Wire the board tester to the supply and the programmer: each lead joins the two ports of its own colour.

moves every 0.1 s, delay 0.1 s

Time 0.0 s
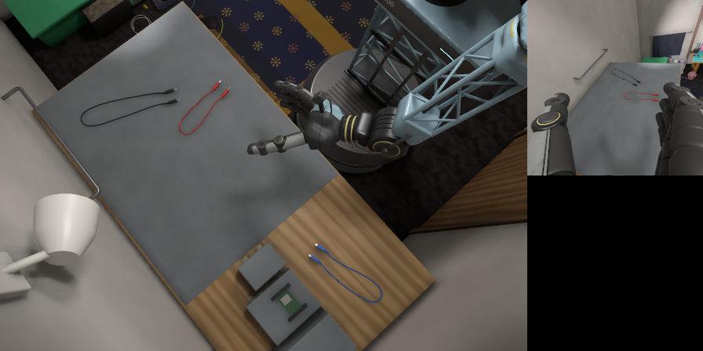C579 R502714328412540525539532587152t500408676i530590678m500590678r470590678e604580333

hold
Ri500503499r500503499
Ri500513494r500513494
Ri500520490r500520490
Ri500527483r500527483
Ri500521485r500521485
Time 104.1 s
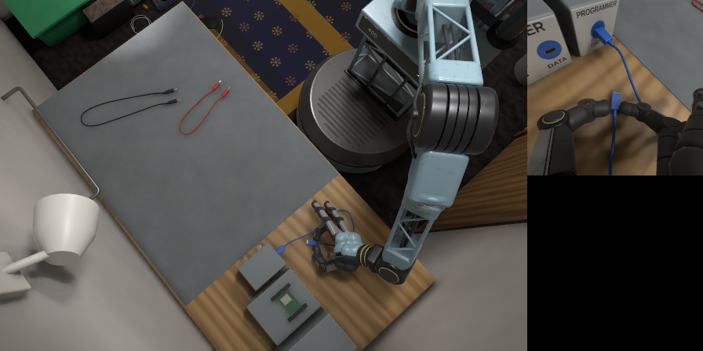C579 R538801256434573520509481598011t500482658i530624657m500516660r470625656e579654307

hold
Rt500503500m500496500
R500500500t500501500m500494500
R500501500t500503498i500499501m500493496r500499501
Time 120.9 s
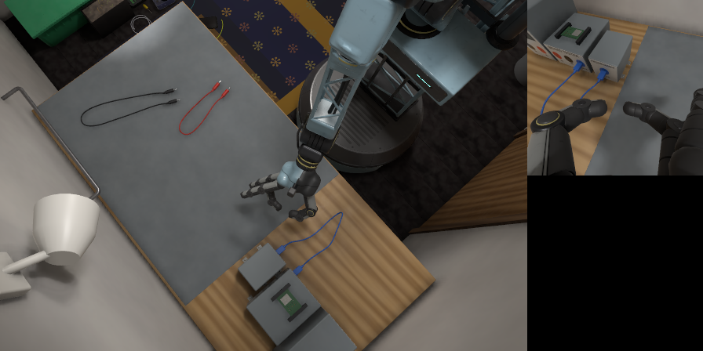C579 R512776280472569433411508546023t500476658i530625657m500523660r470624657e547618357

R466501531498487502500e466507532
R465501531498486502500e463508538
R465501532498486502500e465509539
R464501533498485502500e468511538
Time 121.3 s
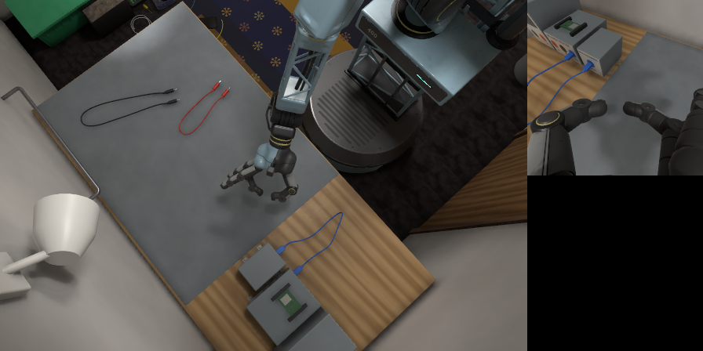C579 R498776292482566427404506529024t500476658i530625657m500523660r470624657e535620368

R463500534499485502500e474511529
R460501536499484502500e479512516
R459502537499483502500e479515512
R457503538500483501500
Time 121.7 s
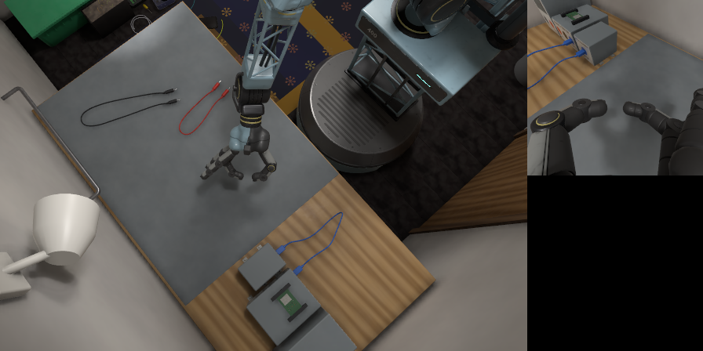C579 R484776305495564423400503508024t500476658i530625657m500523660r470624657e524624380

R457503539501483501500
R457502539501483502500
R458502539501482502500
R457503539502483502500
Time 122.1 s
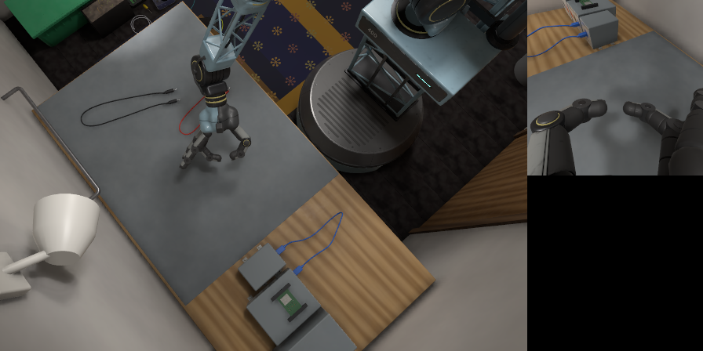C579 R467777320512565425401501485024t500476658i530625657m500523660r470624657e515632385

R457503538503483503500
R457503537503483503500e478529508
R457503537503483503500e477532509
R457504538503483504500e478534509
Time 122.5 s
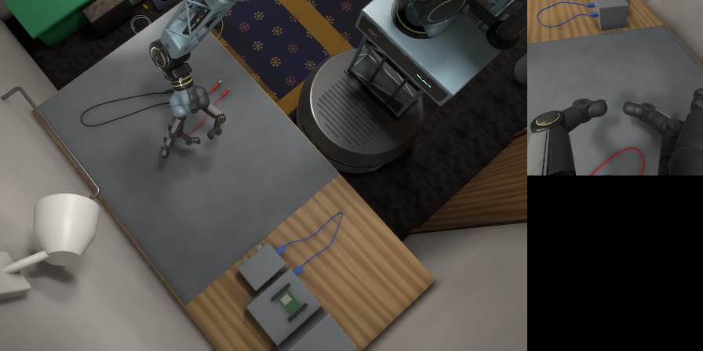C579 R450778336528568432408498461024t500476658i530625657m500523660r470624657e506643387

R458504537504483505500e479535507
R458504537504484505500e479537508
R458504537504484505500e479539509
R459505537503483505500e480543511
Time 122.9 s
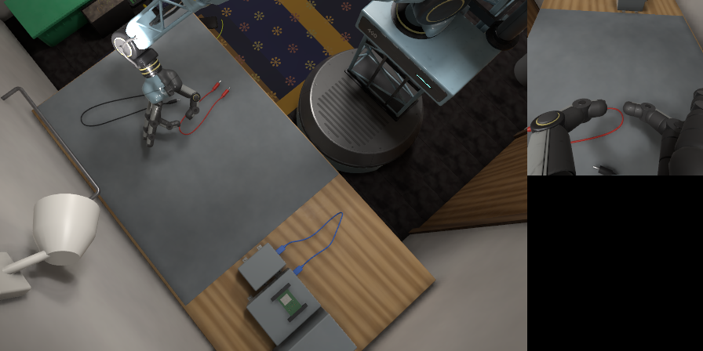C579 R433779352539573443420496440024t500476658i530625657m500523660r470624657e497657391

R459505537503482506500e480547512
R461505536503483506500e481549512
R464505533502484506500e483550514
R468506529502485505500e487551516
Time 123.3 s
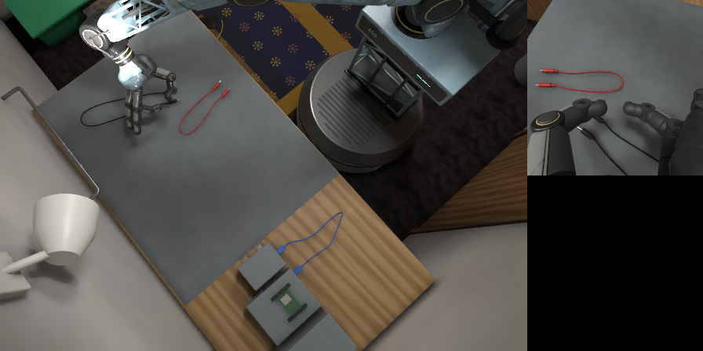C579 R417781367546578457437494422024t500476658i530625657m500523660r470624657e489676396

R473506525501486505500
R477506521501487504500
R484506517501489504500
R490508512501490503500
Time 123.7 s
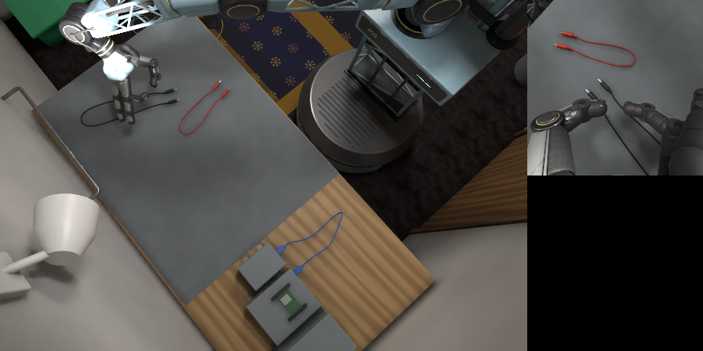C579 R406783378548582468454492411024t500476658i530625657m500523660r470624657e484696402

R496506506500492502500
R500505503500494501500
R502502501
R502501499500499500500
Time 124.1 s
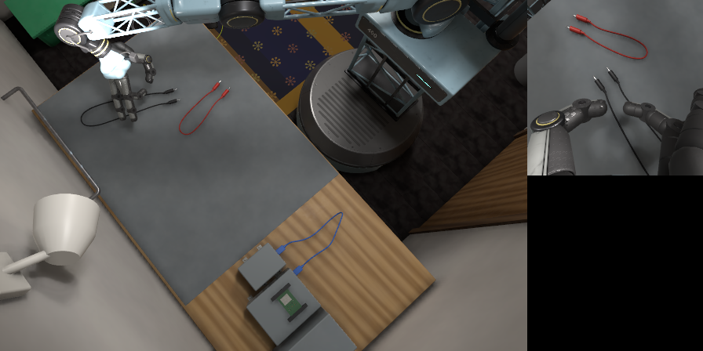C579 R403786382549583474465491407024t500476658i530625657m500523660r470624657e483707404

hold
R500501500
hold
hold
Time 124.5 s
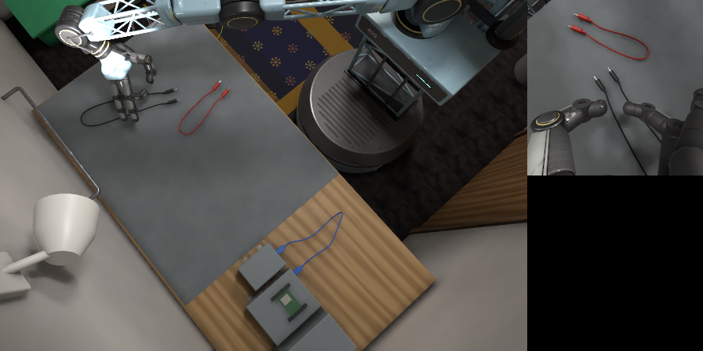C579 R403787382549583475466491406024t500476658i530625657m500523660r470624657e483707403

hold
R507505501500499500500t500499500e503482488
R516511502500498500500e505466482
R525517503500497501500e506458473
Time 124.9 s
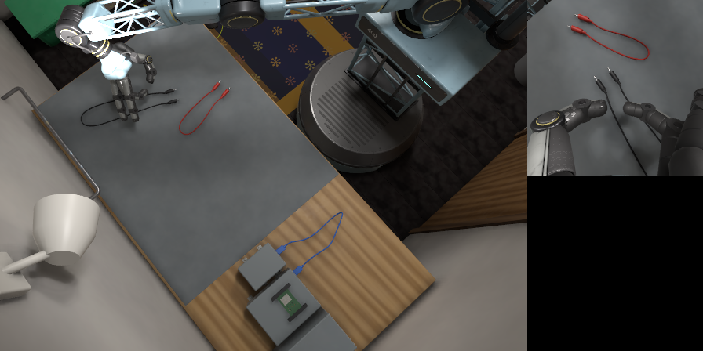C579 R404787382549583475466491406024t500476657i530625657m500523660r470624657e483705402

R528522504500497501500e507466474
R524522504501497500500
R516519503
R507513503
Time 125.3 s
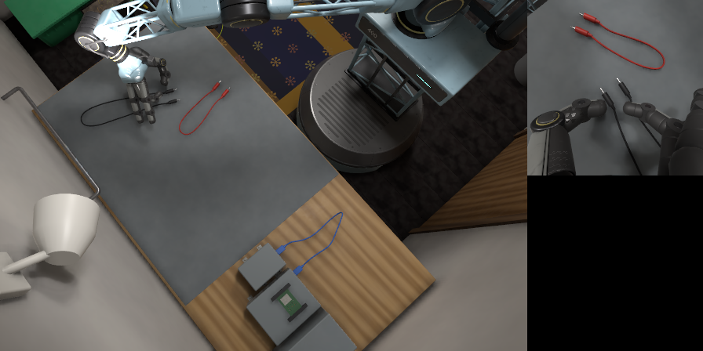C579 R414795383550583476470491405024t500475657i530625657m500523660r470624657e486692393

R503508501
R501503500
R501502500
hold
